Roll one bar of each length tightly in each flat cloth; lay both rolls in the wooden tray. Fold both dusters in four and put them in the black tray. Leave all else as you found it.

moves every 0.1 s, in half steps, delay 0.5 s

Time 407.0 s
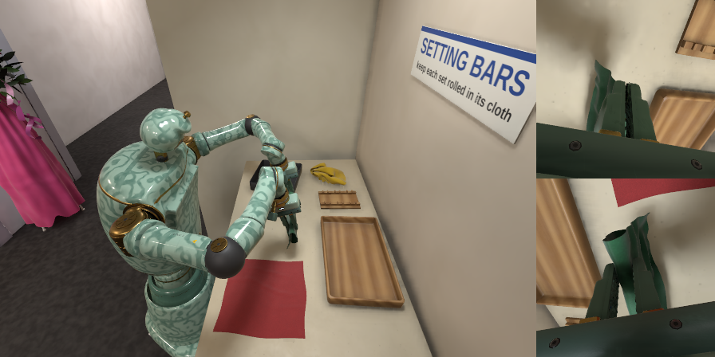C535 R512666414531595498405531506017e468619348 L515666464531595499595469494004e476619533

B504494499
B504495500
B503497500
B501498500
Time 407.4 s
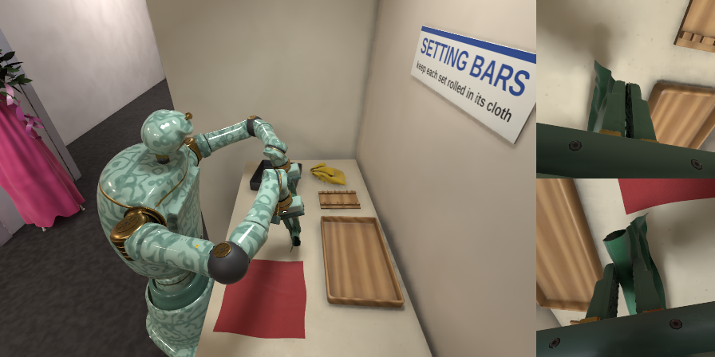C535 R514666410531595498405531506017e471619344 L518666460531595499595469494004e478619530

hold
B500499500
B501498500
B503497500
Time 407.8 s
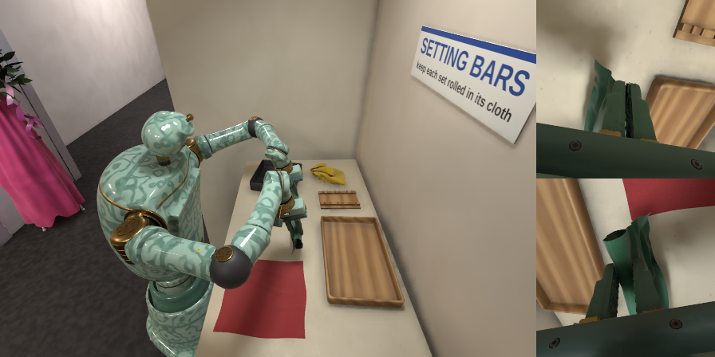C535 R516666407531595498405531506017e472619341 L519666458531595499595469494004e480619527

B504496500
B504494500
B504493500
B505493500
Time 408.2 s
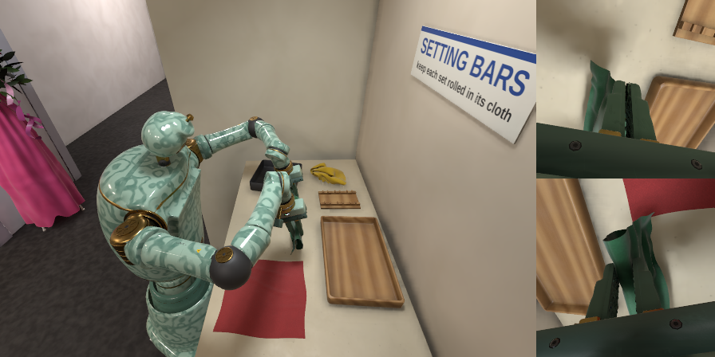C535 R516666407531595498405531506017e473619340 L519666457531595499595469494004e480619526

B505492499
B506491499
B506491500
B506491500
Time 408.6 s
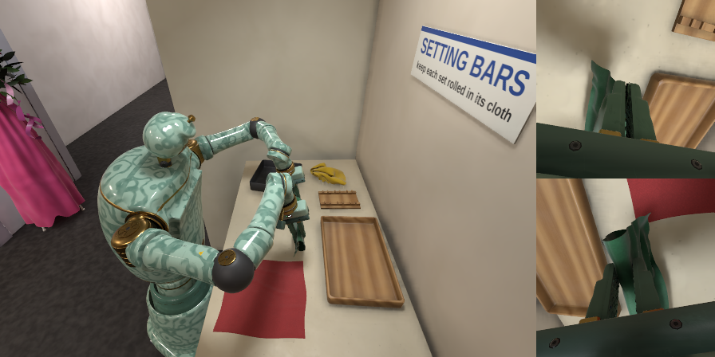C535 R517666405530595498405531506017e474619339 L521666455531595499595469494004e481619525

B506492500
B505492500
B505492500
B505493500
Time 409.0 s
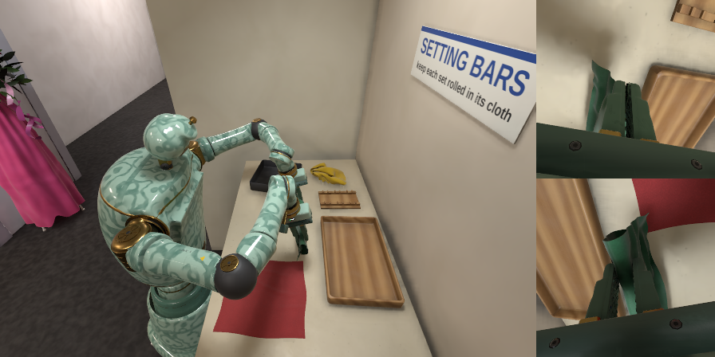C535 R519666401531595498405531506017e476619335 L523666451531595499595469494004e483619521

B504495500
B503496500
B502497500
B501498500
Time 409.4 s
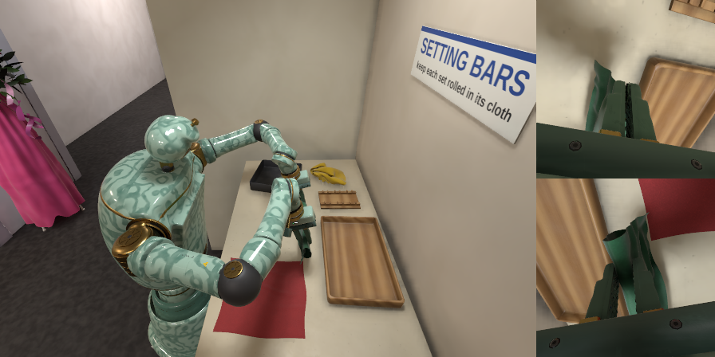C535 R522666397530595498405531506017e478619331 L525666448531595499595469494004e486619517

hold
B501499500
B502498500
B502496500
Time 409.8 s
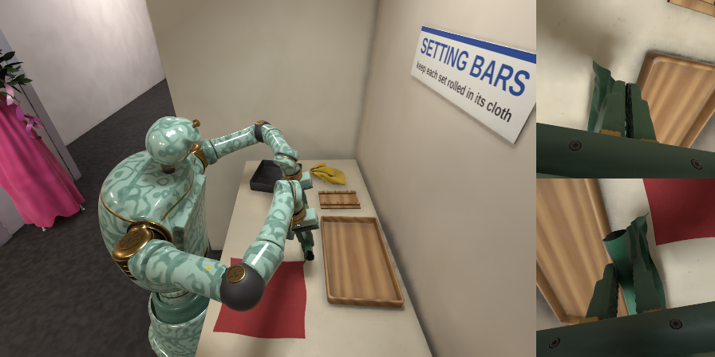C535 R523666395531595498405531506017e480619329 L526666445531595499595469494004e487619514

B503495499
B504494500
B505493500
B505492500
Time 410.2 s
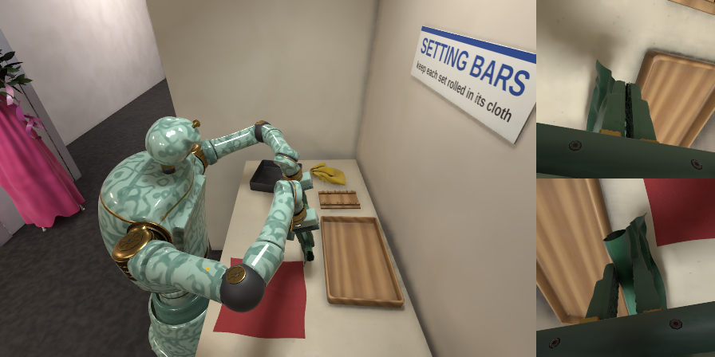C535 R523666394531595498405531506017e480619328 L527666445531595499595469494004e488619514

B505492500
B506491500
B506491499
B506492499
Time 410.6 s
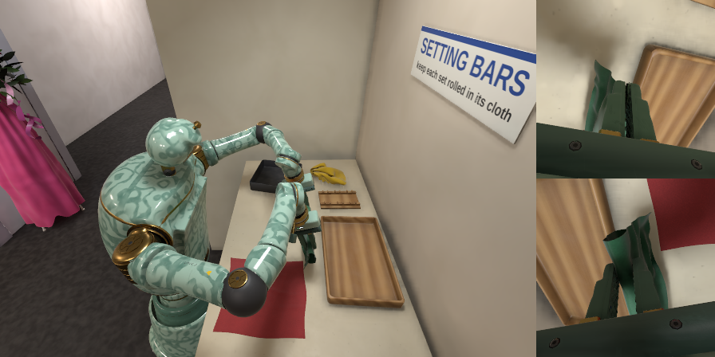C535 R525666392531595498405531506017e481619326 L528666442531595499595469494004e489619512

B506492500
B505492500
B504493500
B504494500
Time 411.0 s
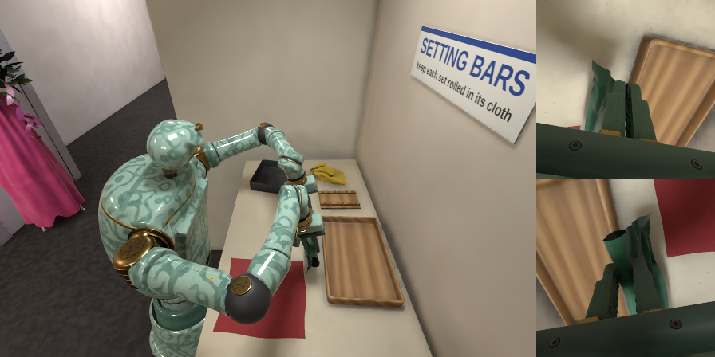C535 R527666388531595498405531507017e483619321 L530666438531595499595469494004e491619507

B504495500
B503496500
hold
hold
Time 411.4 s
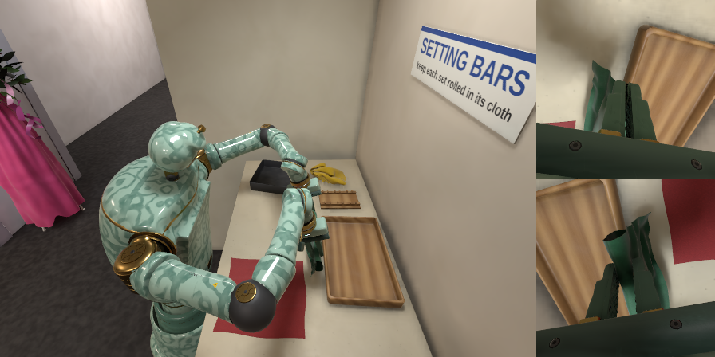C535 R529666385530595498405531507017e485619319 L532666435531595499595469494004e493619505

B501498500
B502496500
hold
hold
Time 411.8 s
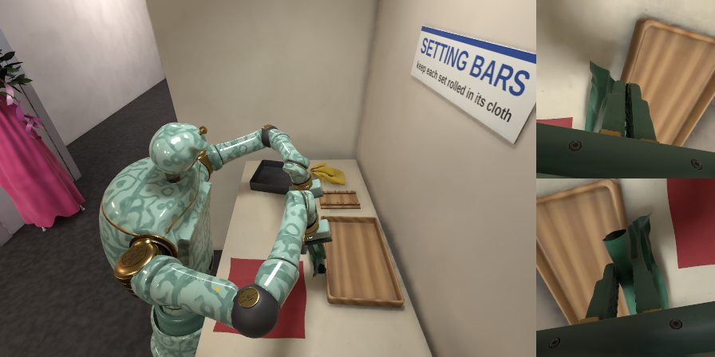C535 R530666383530595498405531507017e486619316 L534666433531595499595469494004e495619502

hold
hold
hold
hold
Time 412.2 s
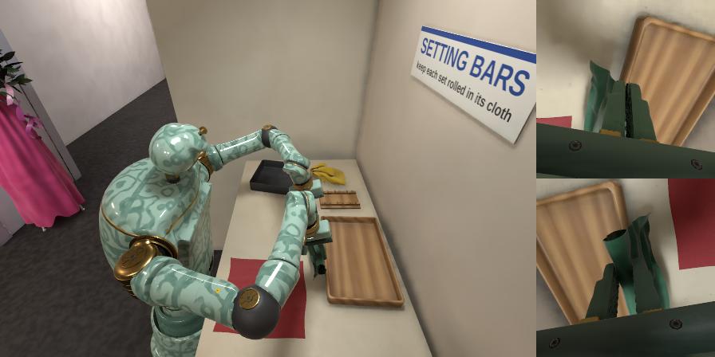C535 R531666381530595498405531507017e487619315 L534666431531595499595469494004e495619501

hold
hold
L498496500
R498498500
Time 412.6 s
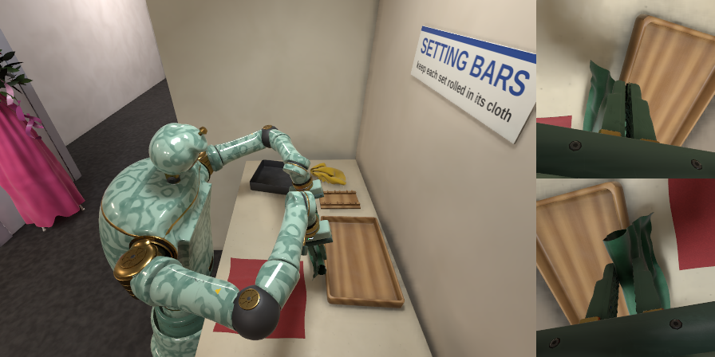C535 R530666382531595498405531507017e487619315 L534666432531595499595469494004e495619501

hold
hold
hold
hold
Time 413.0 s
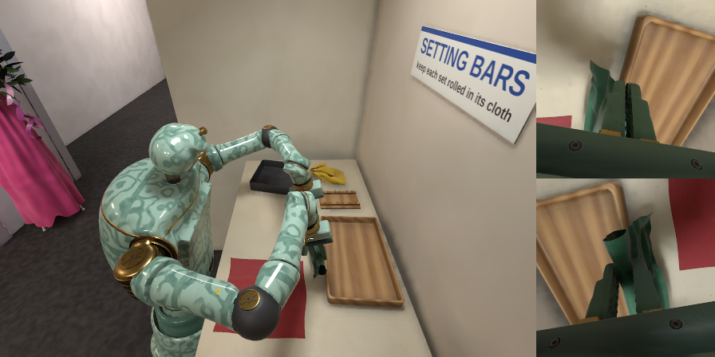C535 R530666382531595498405531507017e487619315 L534666432531595499595469494004e495619501

hold
hold
hold
R514496497 L516496497
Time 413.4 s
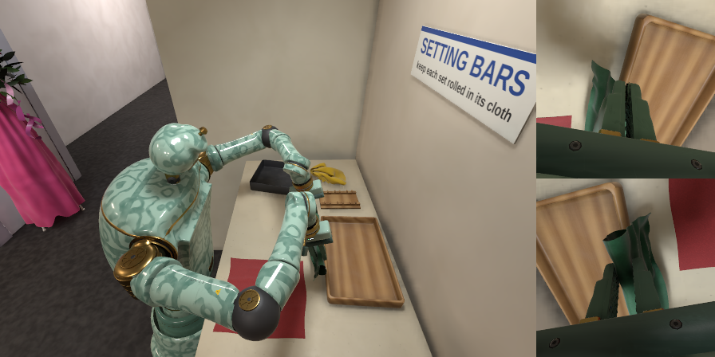C535 R530666382531595498405531507017e487619315 L534666432531595499595469494004e495619501

R529496494500502498500 L535496495500502498500
R537496493 L543498494500504496500
R537496493500502496500 L543496494
R535494493502502496500 L541494493500502496500
R535494493502502496500 L543494493500502496500
R537496493500502496500 L543496494500504496500
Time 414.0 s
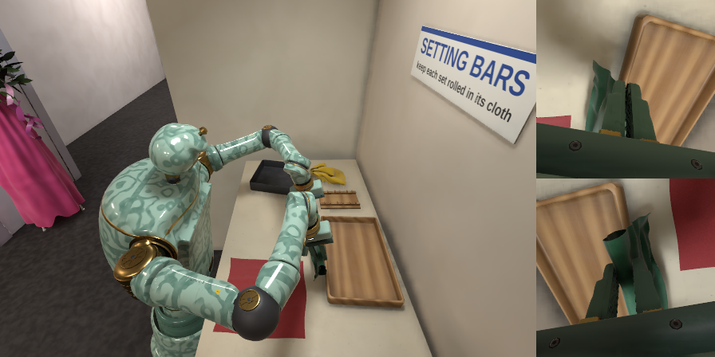C535 R532666381531595498405531507017e487619315 L535666432531595499595469494004e495619501

R537498493500502496500 L543496495
R537498495500502496500 L543498495500502496500
R539498493500502494500 L543498495500500494500
R541500495500500494500 L543500495499500494500
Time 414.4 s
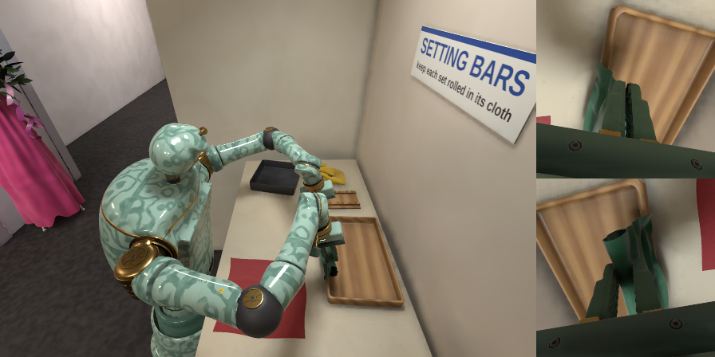C535 R540665380532595498406532508017e488621317 L545666430532595498594468492004e497620497

R543500495 L542500497499500494500
R543500495500500496500 L542502497
R543500495499500494500 L544502498500500494500
R543502495499500492500 L544502498500500494500
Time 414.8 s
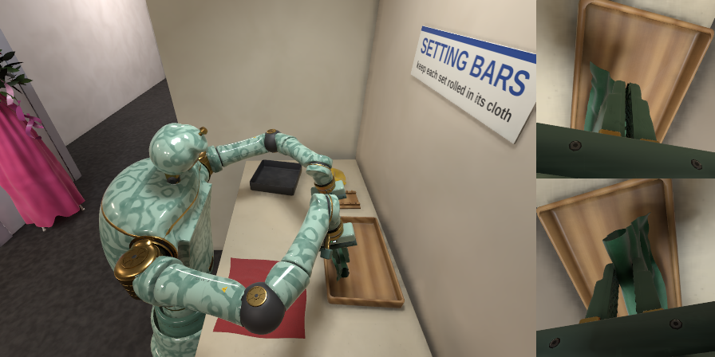C535 R548666379533594498406533510017e489623320 L554666429533594498594467490004e499620492

R542502497 L542500497500500494500
R542500497500500494500 L542500499499500494500
R542500497500500494500 L542502497499500494500
R543500495500500494500 L542502497499500494500
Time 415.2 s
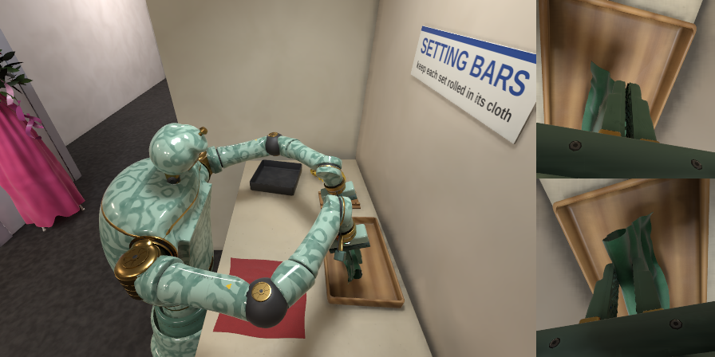C535 R557666378535594498407535510017e491625324 L564666428536593498593464490004e500622487

R543502495499500494500 L540504497500500494500
R540508497 L538508497
R536514497 L538514497500500496500
R534520497500500496500 L534522497
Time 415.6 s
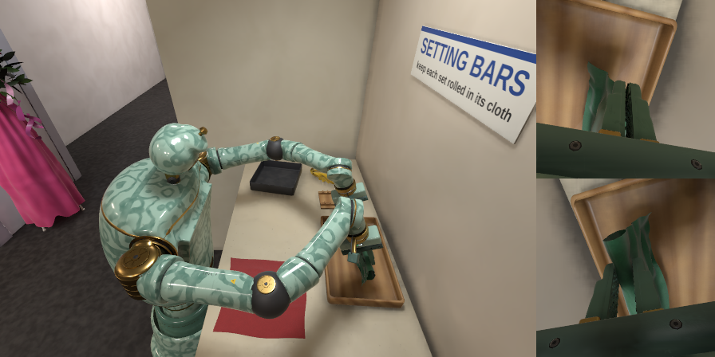C535 R567668378538592498408538510016e493627330 L573667428539592498592461489004e501623480

R528522496 L528524498
R516514497 L516514499
L504502500
hold
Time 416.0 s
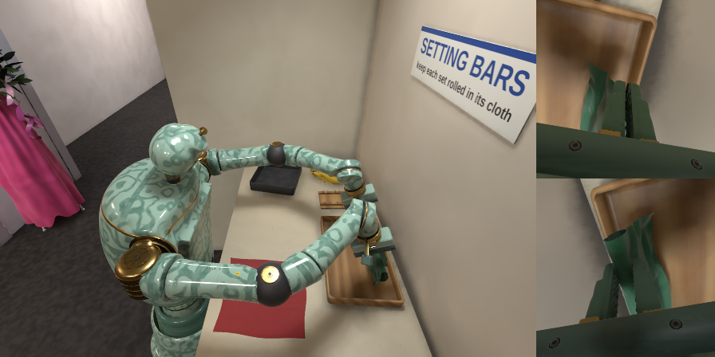C535 R577670377541591498409541510016e495629339 L584670427541591497590459489004e502626470

hold
hold
hold
R494500501 L494502501
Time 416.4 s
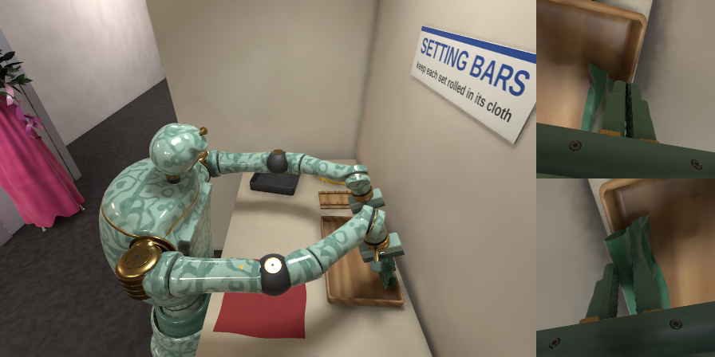C535 R582675377541591498409541510016e495631344 L589674427542591497590458489004e502628463

R490506503 L490508501
R486510503 L486512501
R486508503 L484510501
R484506503 L482508503
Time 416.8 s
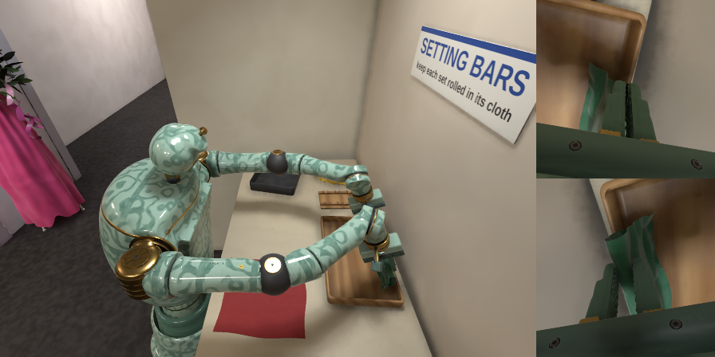C535 R582674377542591498410542510016e495631344 L589674427542591497590458489004e502628463

R482506503 L482506503
R480506500 L480506502
R480504500 L478506500
R480504500 L480506502
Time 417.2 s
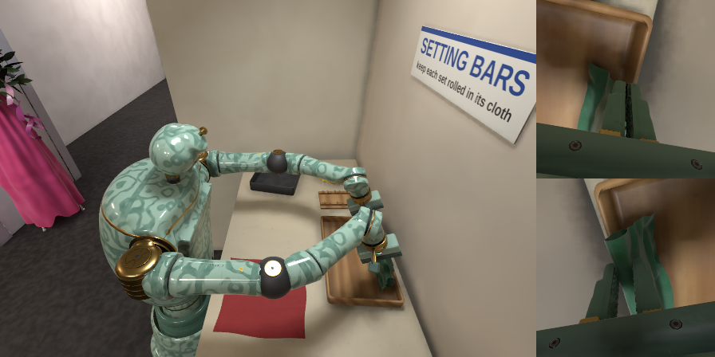C535 R581676377542591498410542509016e495632341 L587677427542591498590458489004e502630468

R480504502 L480506502
R480504502 L480504502
R480502502 L478502500
R478502500 L478502502
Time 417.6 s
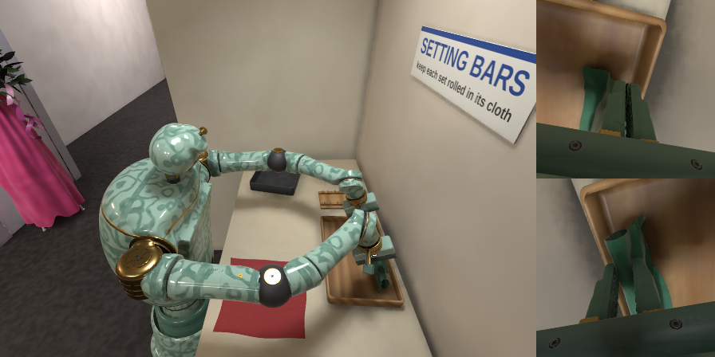C535 R578678378542591498410542510016e495634338 L584679427542591498590458489004e502631472

R478502500 L478502502
R480502502 L480500502
R480500502500502500500 L480500502
R478500502 L480500502
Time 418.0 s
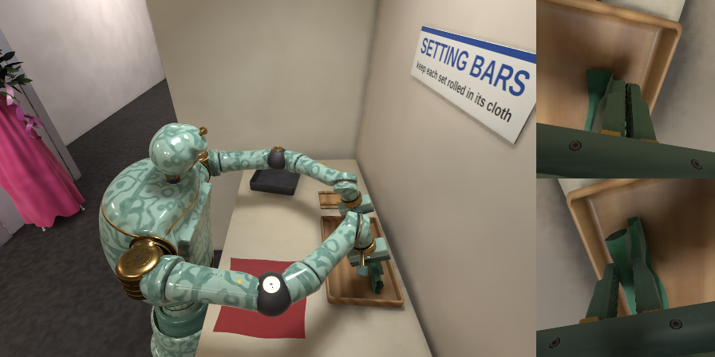C535 R574680378542591498410542509016e494635334 L580681427542591497590458489004e502632477

R480500500 L480502502
R488500499 L486500501
R494498500
hold
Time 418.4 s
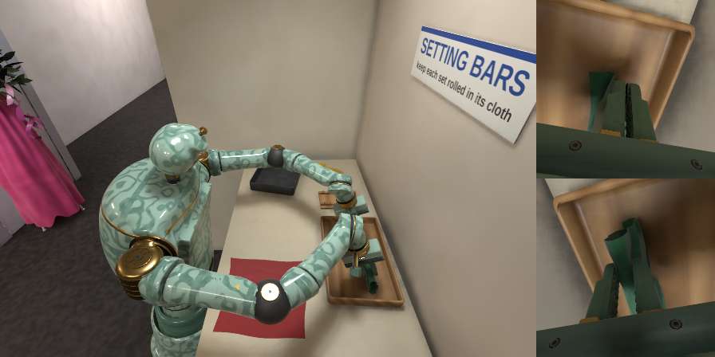C535 R570681378542591498410542510016e493636330 L576682428542591497590458489004e502632481

L498496500
hold
hold
hold
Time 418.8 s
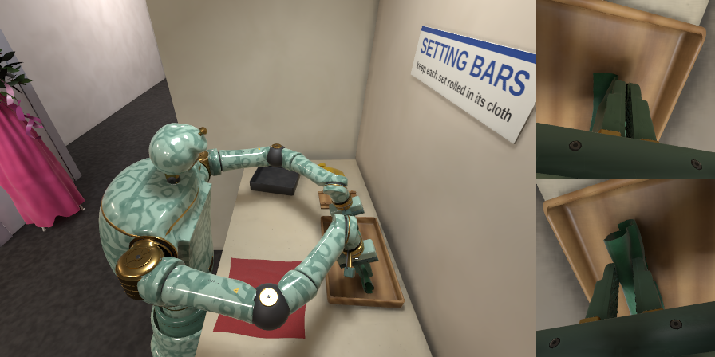C535 R566682378542591498410542510016e492636328 L573683428542591497590458489004e501632484

hold
hold
hold
hold
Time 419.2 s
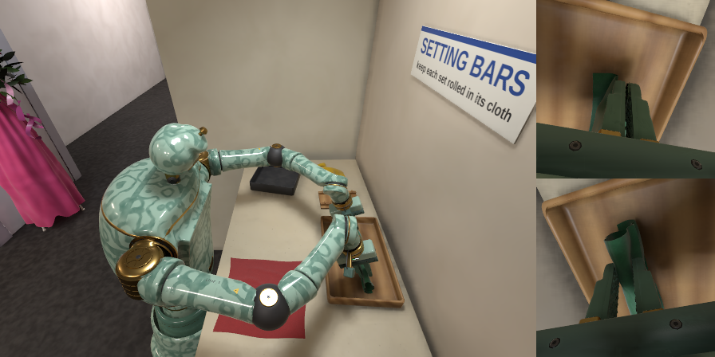C535 R566682378542591498410542510016e492636328 L573683428542591497590458489004e501632483

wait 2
R498498500 L498498500
R496500500 L496502500
R496504500 L494506501
R494504501 L494506501
R494504501 L494506501
R492502501 L492504499
R490502501 L490502499
R488500501 L488500501
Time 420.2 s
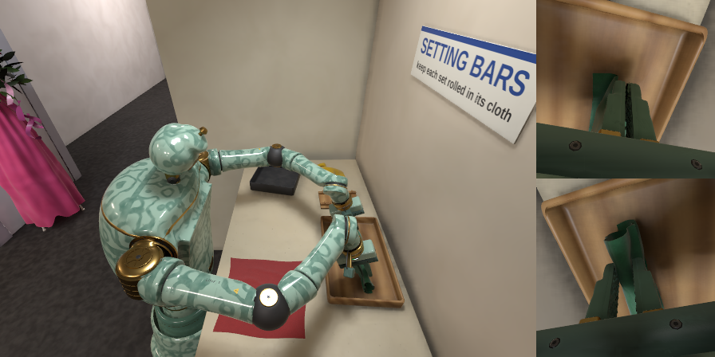C535 R566682378542591498410542510016e492636327 L573683428542591497590458489004e501632483

R488500501 L488498501
R490498499e499492492 L488498501
R490498499 L488498501
R488496501 L488498501
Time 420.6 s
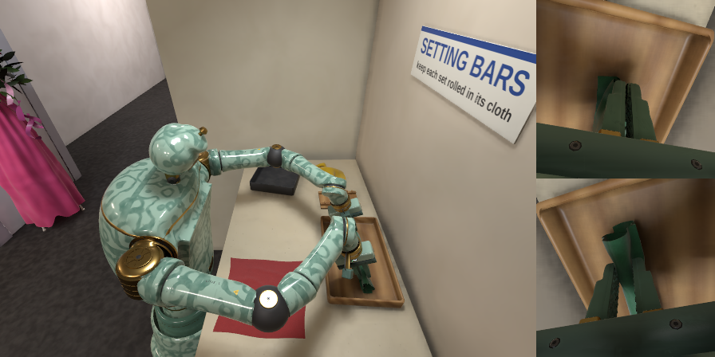C535 R565684378542591497410542510016e492637327 L571685428542591497590458489004e501633485

R488496501 L490496501
R490496501 L490496501
R490496501 L488498499
R490496501 L488498499
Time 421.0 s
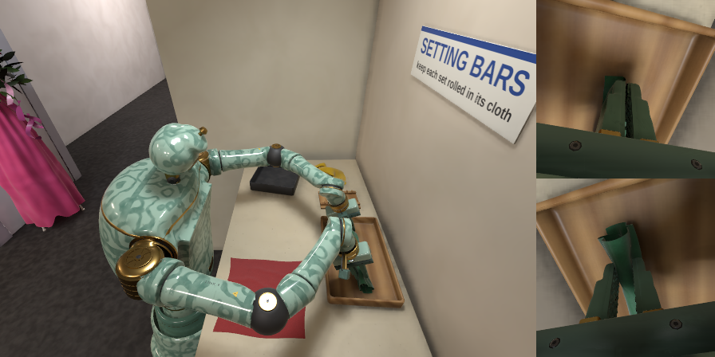C535 R563684378542591497410542510016e491636325 L569685428542591497590458489004e501634486

R488496501 L488496501
R488496499 L488496501
R492496499
hold
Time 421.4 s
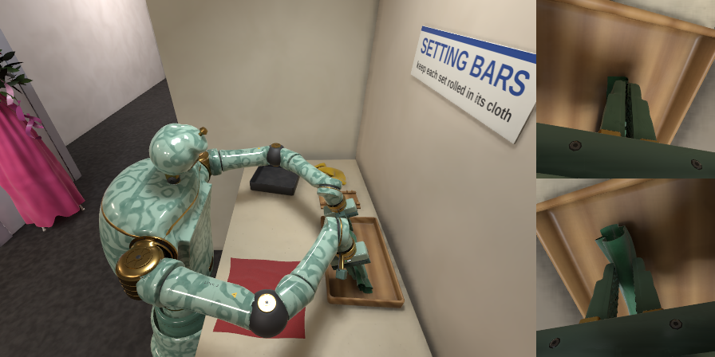C535 R561684379542591498410542510016e491636324 L567685428542591497590458489004e500633488

R498498502
L496498500
hold
hold
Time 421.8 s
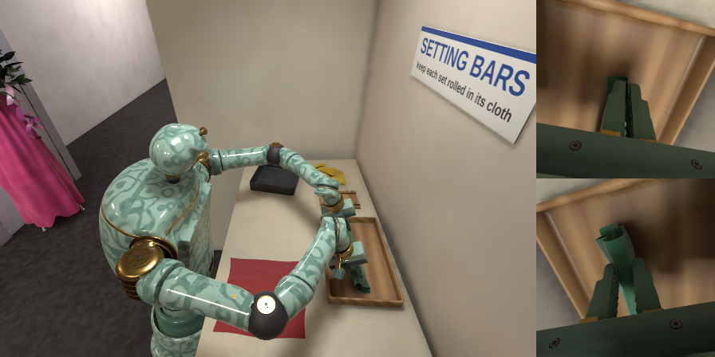C535 R559684379542591498410542510016e491636323 L566685428542591497590458490004e500633489

R500490500 L502486500
R502482498 L504476500
R504478498 L506472500
R506478499 L508472501
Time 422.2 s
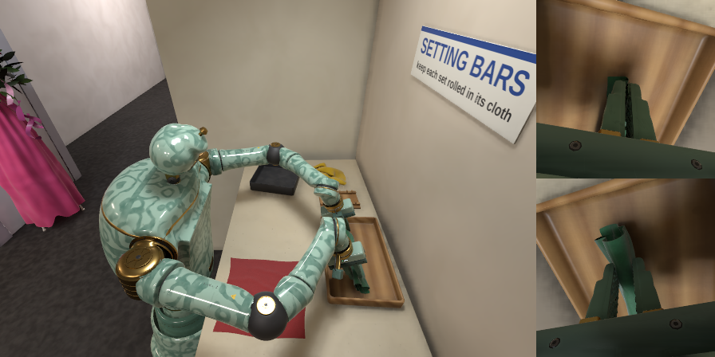C535 R559684379542591497410542510016e491636323 L565685428542591497590458489004e500633489

R510478499500502498500 L512472499500500498500
R512476497500502496500 L512474499500500496500
R512474497500500496500 L512474499
R514474497500500496500 L514474499500500496500
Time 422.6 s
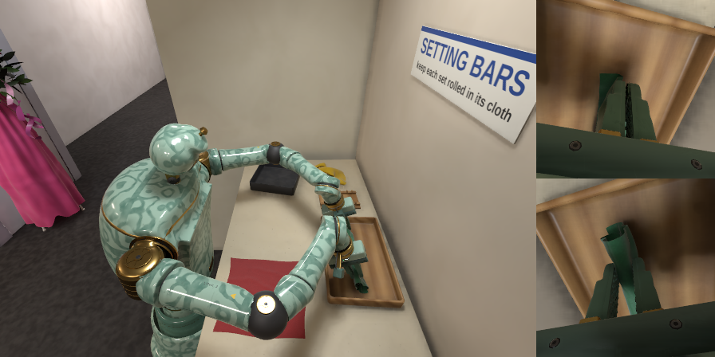C535 R560683378542591498410542510016e491635323 L566683428542591497590458489004e500632488

R516476497500500496500 L514476499498500496500
R516478499500500496500 L516480499498500496500
R520480500498502496500 L520482500500500496500
R522484498499502494500 L522484500500500494500
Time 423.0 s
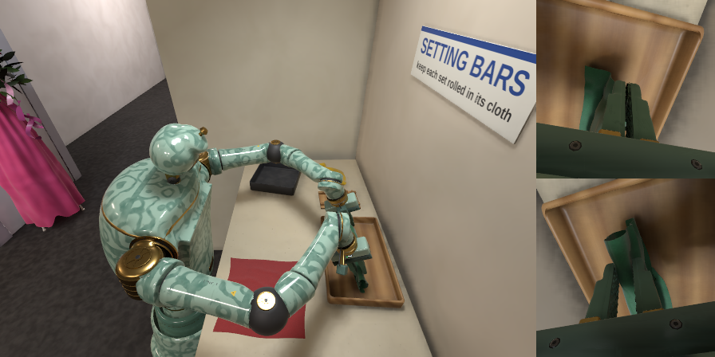C535 R562679378543590498410543510016e491633324 L569678428543590498590457489004e501630487

R524490496500500494500 L524488498
R524492498500500494500 L524492498500500494500
R524494498 L524494498500500494500
R522494498500502494500 L524494500499500494500
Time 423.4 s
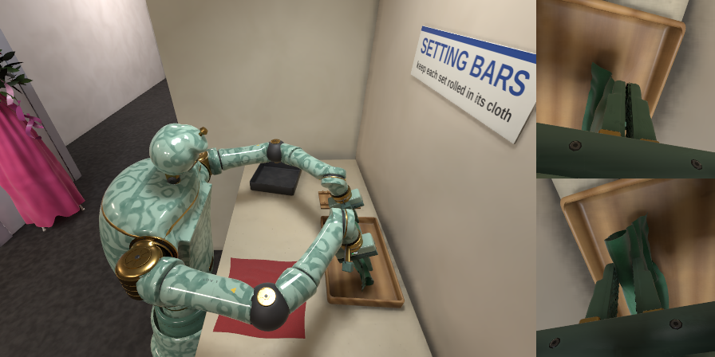C535 R567674378545589498411545510016e492631326 L573673428545589497589455489004e501628484

R522492498500500494500 L524494500
R524492498499500494500 L524494498500500494500
R526492496 L524494498
R524494498500502494500 L524494498500500494500
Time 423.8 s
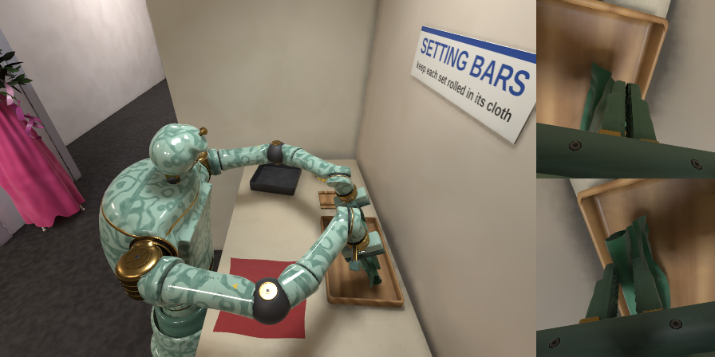C535 R572673378548588497413548510016e493632329 L579672427548588497587452489004e502628481

R522492498 L524492498499498494500
R520494498500500494500 L520494500
R512494499 L512494501
L504496500500500498500
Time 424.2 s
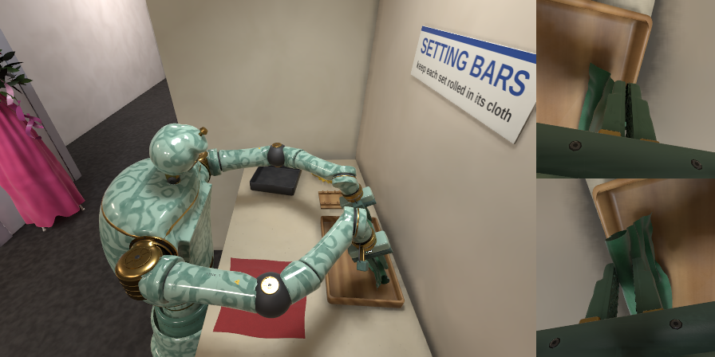C535 R577673377550587497414550510016e494632332 L584672427550586497586450489004e502628478

R498494500
hold
hold
hold
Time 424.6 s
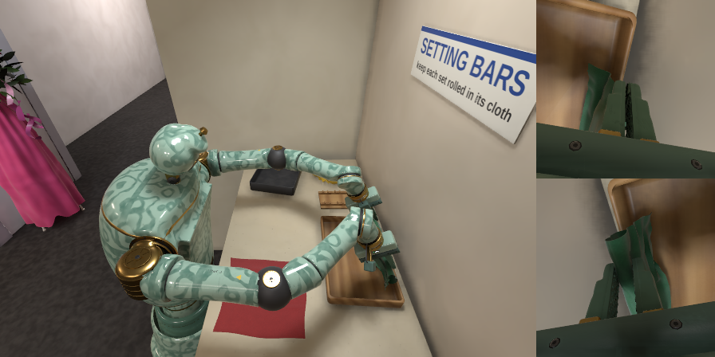C535 R582672377552585498415552510016e494632336 L589671427552585497585448490004e502629473

hold
hold
hold
hold
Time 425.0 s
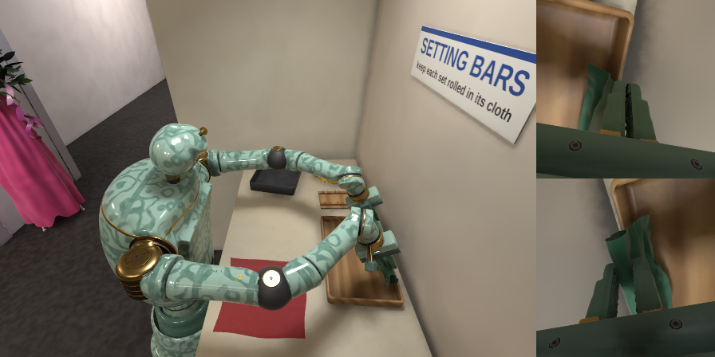C535 R583672377553585497416553510016e494632336 L589671427553585497584447490004e502629472

hold
hold
hold
hold
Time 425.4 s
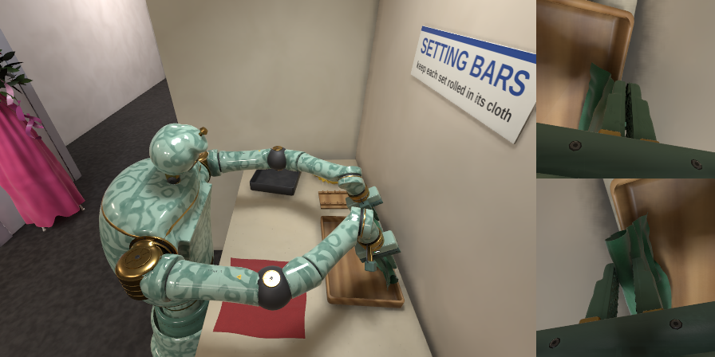C535 R583672377553585497416553510016e494632336 L589671427553585497584447490004e502629472

hold
hold
hold
hold
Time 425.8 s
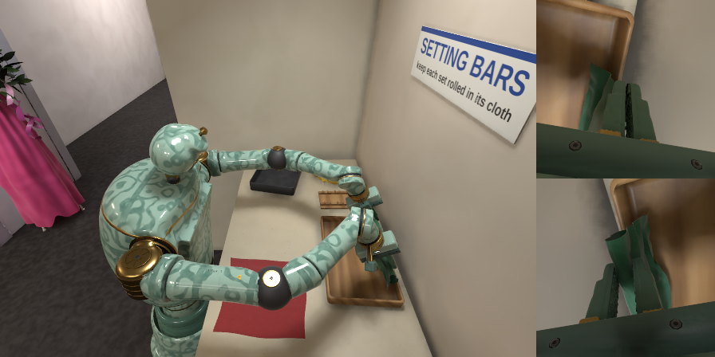C535 R583672377553585498416553510016e494632336 L589671427553585497584447490004e502629472

hold
R494502500 L492502501
R488508501 L486508501
R484508501 L482508501
R480504500 L482504503
R480502500 L480502502
R480502500 L478502502
R480500502 L478502502
R478500502 L478502502
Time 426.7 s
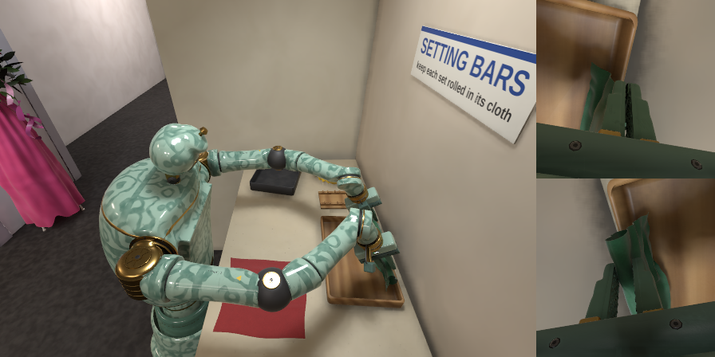C535 R582673377553585498416553510016e494633335 L588673427553585497584447490004e502630474

R478500500 L478502502
R478502500 L480500502
R480502500 L480502502
R480502502 L480502502
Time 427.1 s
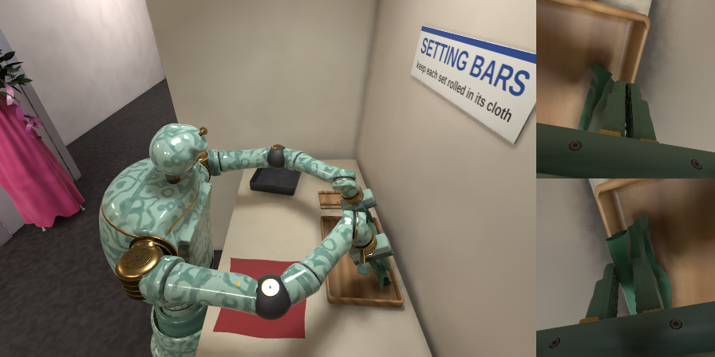C535 R578675377553585498416553510016e493634331 L584674427553585497584447490004e502630478

R480502502 L478502502
R478502500 L478500502
R478502500 L478502500
R480502500 L480502500
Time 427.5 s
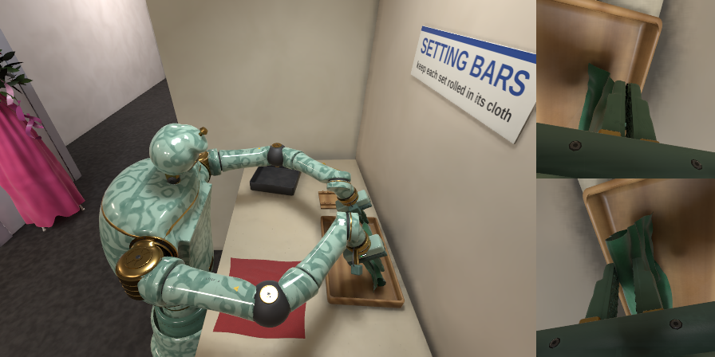C535 R574676377553585498416553510016e492635328 L580675427553585497584447490004e502630482

R480502502e497494492 L480504502
R480502502 L480504502
R480504502 L480504502
R480508500 L480506502
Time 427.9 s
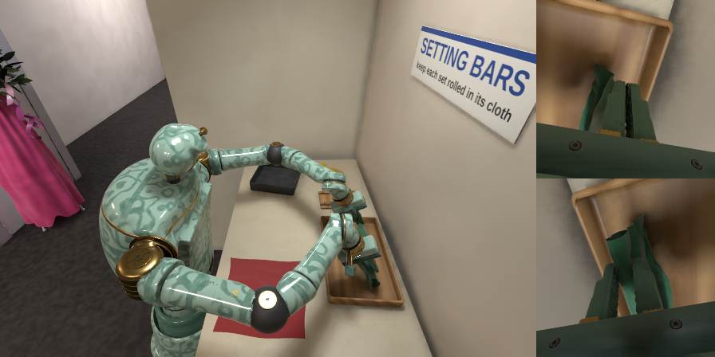C535 R570677378553585498416553510016e492635325 L576676428553585497584447490004e501631485

R482506501 L482506503
R482504501 L482506503
R482504501 L480504500
R482504501 L482504501
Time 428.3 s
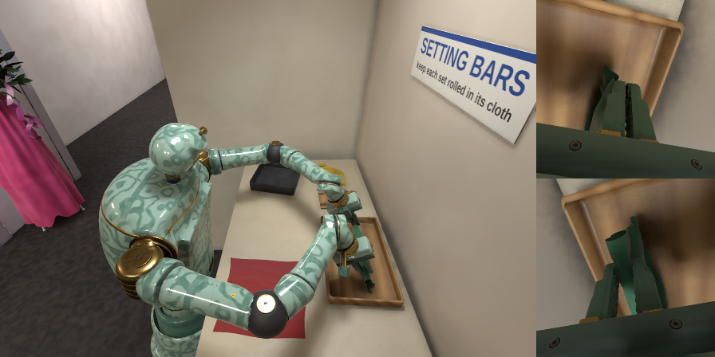C535 R566678378553585498416553510016e491635323 L573678428553585497584447490004e500631488

R488502501 L488502501
hold
hold
hold
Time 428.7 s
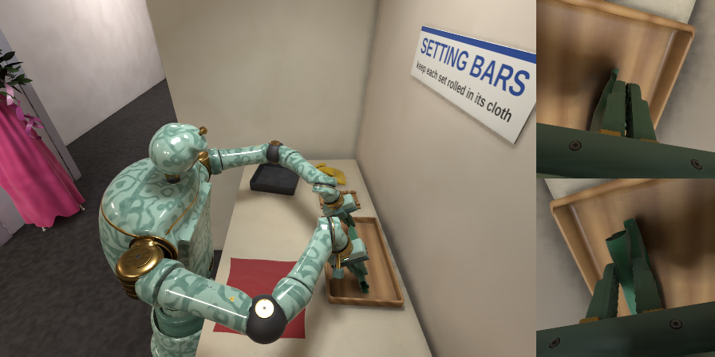C535 R562681378553585498416553510016e490636320 L568680428553585497584447490004e500632491

hold
R496498500 L496498500
R494502500500500502500 L494504500500500502500
R494504500500500504500 L494508501
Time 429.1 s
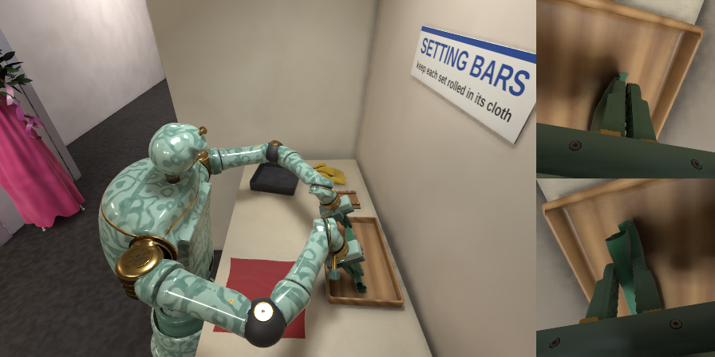C535 R560682378553585498416553510016e489636320 L567681428553585497584447490004e499632491

R494506500500502504500 L494508501500500504500
R494506500500502504500 L494508501502500504500
R496506502501500506500 L496508500501500506500
R498506502501500508500 L498506500501500508500
R500504500501500510500 L500506500499500510500
